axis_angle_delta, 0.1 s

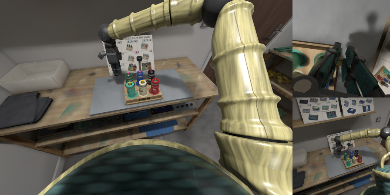R 713 176 974, 1 0 -100, 100 3 1, 13. Camera 128 -3 1378, 65 -2 -76, -4 -100 0

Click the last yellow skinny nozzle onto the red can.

position: -0.9 -3.0 4.1; rotation: 0.00 0.05 -1.00 10.1; gripper: 0.0
